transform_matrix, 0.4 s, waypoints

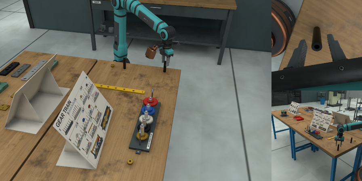R 409 440 927, 0 0 -100, 76 65 0, 44. Base. Camera 1937 593 1818, -78 -19 -60, -24 97 0
matrix: -0.653 0.757 0.000 0.409 0.757 0.653 -0.002 0.440 -0.001 -0.002 -1.000 0.927; gripper: 0.044
base: 0.000 0.000 0.000

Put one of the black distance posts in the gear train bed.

matrix: -0.653 0.757 0.003 0.410 0.757 0.653 0.005 0.440 0.001 0.005 -1.000 0.921; gripper: 0.012
